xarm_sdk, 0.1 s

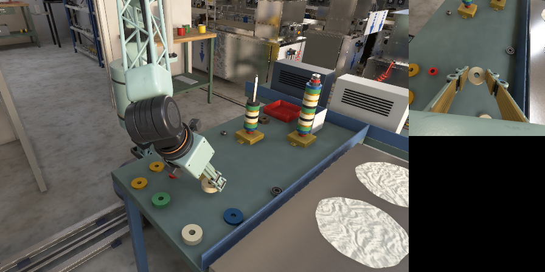R 813 -241 83, -8 56 -82, 99 17 1, 55. Camera 1252 -669 609, -63 58 -52, 67 74 2
arm.set_servo_cartesian([813.2, -240.9, 83.0, 179.1, -34.4, 100.1])
arm.set_gripper_position(263)

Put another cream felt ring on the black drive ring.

arm.set_servo_cartesian([794.5, -197.2, 117.0, 179.8, -34.9, 100.1])
arm.set_gripper_position(223)
